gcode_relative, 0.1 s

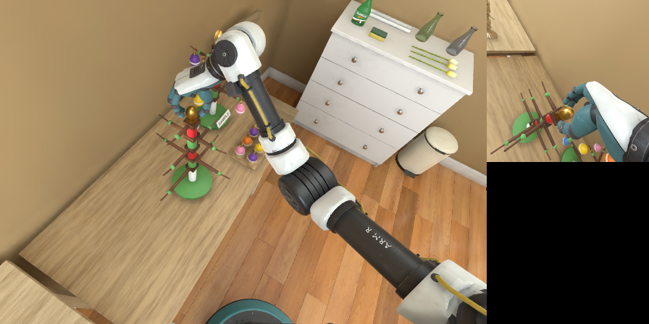R 602 -398 401, -1 -1 -100, 86 51 -1, 36, tips 15 21 124, 23 72 125, 7 73 125, -10 41 65, -22 39 59. Base. Camera 341 -32 904, 13 -52 -84, -86 -48 16

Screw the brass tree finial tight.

G91 G1 X0.0 Y-0.3 Z0.4 A0.2 B0.0 C6.8 S36.4
